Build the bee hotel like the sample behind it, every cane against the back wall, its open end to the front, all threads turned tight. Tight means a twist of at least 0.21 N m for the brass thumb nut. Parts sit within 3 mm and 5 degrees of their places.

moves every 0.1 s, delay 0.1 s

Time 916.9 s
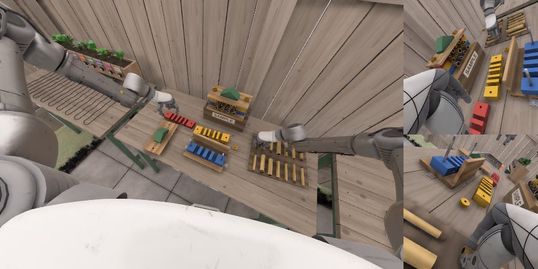C556 R587687356496600501407496536003t516536634i517563635m507548573r489544564e630575292 L454642386501600501404501470041t512489634i516409636m507453580r489457571e391526335

Rt502521492m500500497
Rt502521492m500500497r500501498
Rt502521493m500501498r500502499
Rt502521493m500501498
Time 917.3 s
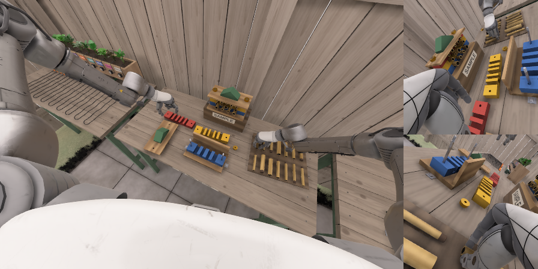C556 R587687356496600501407496537003t516536634i517563635m507548569r489545561e630575292 L454642386500600500404500470041t512489634i516409636m507453580r489457571e393525336

Rt502521493 L500499499
Rt502521492
R501498499t502521492
Rt502521492
R501499499t502521493
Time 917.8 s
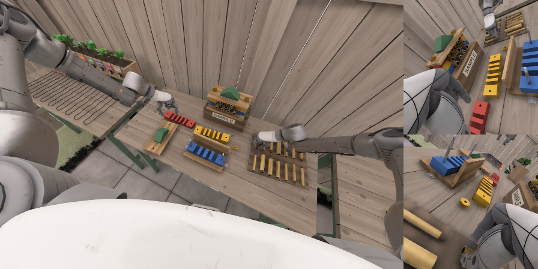C556 R587687356496600501407496536003t516536634i517563635m507549568r489547561e630575292 L453642386500600500404500470041t512489634i516409636m507453580r489457571e393525336

Rt502521493
Rt502521493
R499497499t502521492
R499489499t502521492
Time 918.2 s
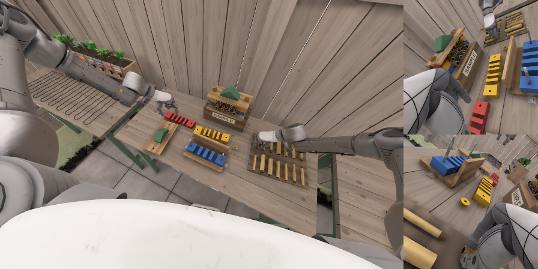C556 R587687356496600501407496537004t516536634i517563635m507549568r489547561e630575292 L453642386500600500404500470041t512489634i516409636m507453580r489457571e393525336

R499478498t502521492
R494466493t502521492
R487458487500501500500t502521492
R475460477500502500500t502521493
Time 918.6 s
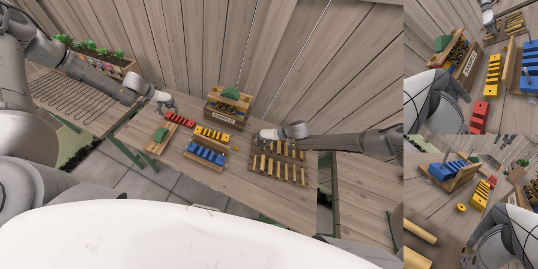C556 R586679356496600502407496537003t516536634i517563635m507549568r489547561e633567291 L453642386500600500404500470041t512489634i516409636m507453580r489457571e393525336

R464466468500503500500t502521493
R458471463500504501500t502521493
R456473462499504501500t502521492
R454475465499504501500t502521492
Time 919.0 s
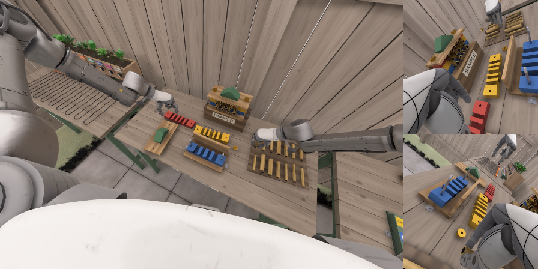C556 R573664344497600502409496541003t516536634i517563635m507549568r489547561e639555287 L453642386500600500404500470041t512489634i516409636m507453580r489457571e393525336

R451477469500503501500t502521492
R447481476500503501500t502521492
R443485482499503500500t502521492
R440489490499502500500t502521492
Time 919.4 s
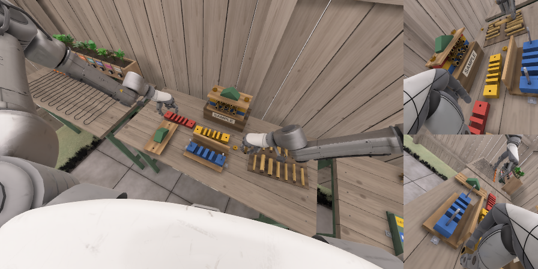C556 R553655332496600502411495546003t516536634i517563635m507549568r489547561e637551289 L453642386500600500404500470041t512489634i516409636m507453580r489457571e393525337

R438493497500501501500t502521492
R438496502500501501500t502521492e458511541
R438497504t502521492
R439498505501501500500t502521492
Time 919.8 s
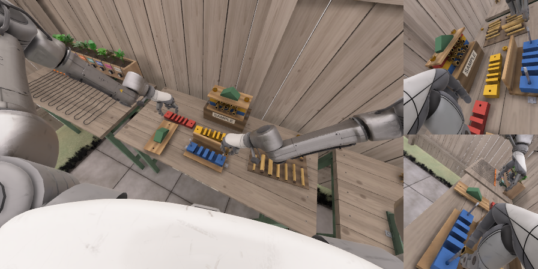C556 R528652330496600501412496548003t516536634i517563635m507549568r489547561e624554305 L454642386500600500404500470041t512489634i516409636m507453580r489457571e394525336

R440500505t502521492
R445511505501501500500t502521492
R453524504t502521492e455529518
R472539502t502521493e471540505
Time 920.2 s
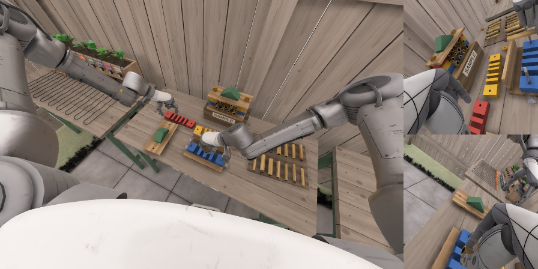C556 R503653333497600501413497549003t516536634i517563635m507549568r489547561e603560318 L454642386500600500404500470041t512489634i516409636m507453580r489457571e394525336

R490546501t502521493e487547493
R501543499t502521492e497543488
R503531499t502521492e499530490
R502517498t502521492e499517494
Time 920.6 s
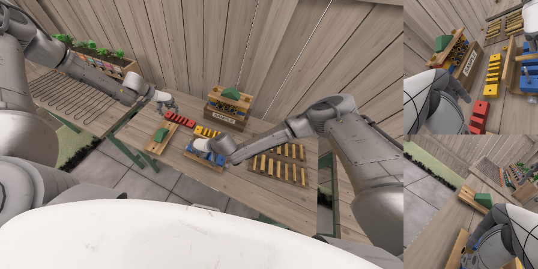C556 R495670334497600501413496549003t516536634i517563635m507549568r489547561e595576318 L454642386500600500404500470041t512489634i516409636m507453580r489457571e394525336

R501506499t502521492
Rt502521492
Rt502521492
Rt502521492
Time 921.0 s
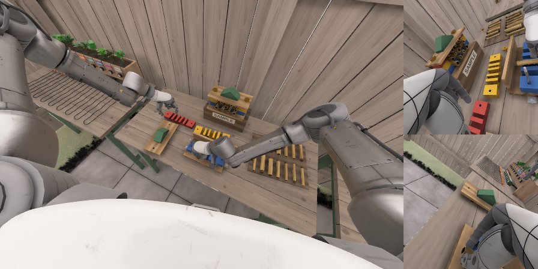C556 R495675334496600502413496549003t516536634i517563635m507549568r489547561e595580317 L454642386500600500404500470041t512489634i516409636m507453580r489457571e394525336

Rt502521492
R502499499t501521492
R502499499t501521492
Rt501521492
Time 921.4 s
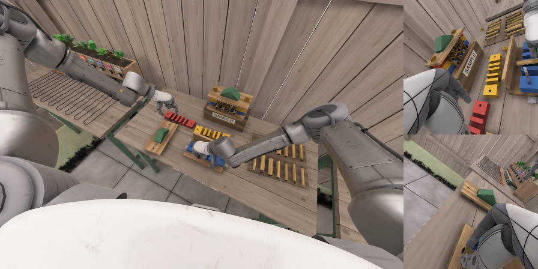C556 R496675334496600502413496549003t516536634i517563635m507549568r489547561e595580317 L454642386500600500404500470041t512489634i516409636m507453580r489457571e394525336

Rt501521492
Rt501521492
Rt501521492
R500502499500501500500t501521492
R499506499501502500500t501521492
R499510499502502499500t501521492
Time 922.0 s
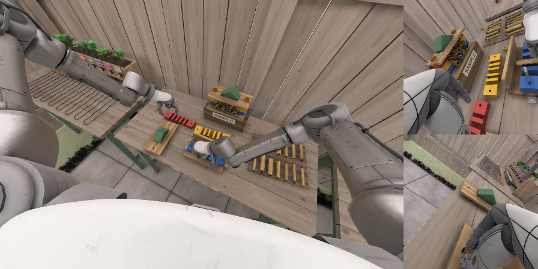C556 R496675334496600502413496550003t516536634i517563635m507549568r489547561e595580316 L454642386500600500404500470041t512489634i516409636m507453580r489457571e394525336

R500511500t501521492
R501509502t501521492
R503506503t501521492
R503502504t501511497i502490497
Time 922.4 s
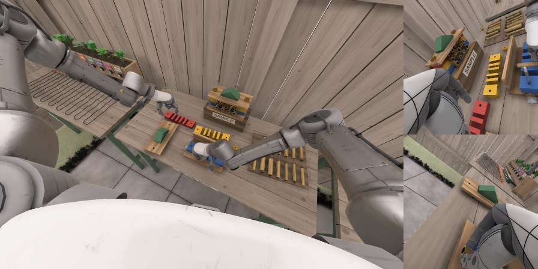C556 R495680334498600503414496551003t516536634i517563635m507549568r489547561e594585315 L454642386500600500404500470041t512489634i516409636m507453580r489457571e394525336

R502500502t500499500i500499500
Ri500501500
hold
Rt500500499i500501500
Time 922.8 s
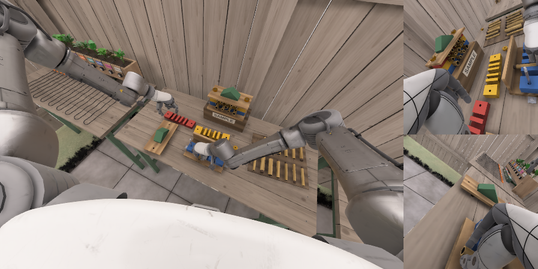C556 R496681336497600503414496551006t516534634i517564636m507549568r489547561e594585315 L454642386500600500404500470041t512489634i516409636m507453580r489457571e394525336

Rt500499500
Rt499497500i499503500
Ri499503499
Rt500498500i500503499m500500502r500499503
